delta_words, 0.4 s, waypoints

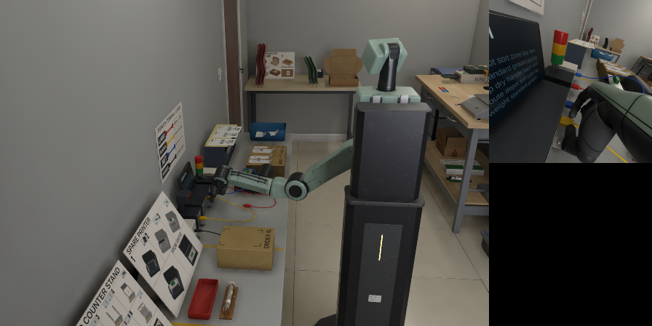R -190 1021 1892, -33 93 12, 22 -5 97, 6, tips 21 39 128, 26 74 131, 8 54 75, -13 52 67. Base. Camera 1059, -1 40 92, 100 3 0

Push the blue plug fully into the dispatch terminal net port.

R right 18 up 13 away 32 tipnear 12 tipleft 2 close 1t501500501i498500500m500499507r500497508 B500500500
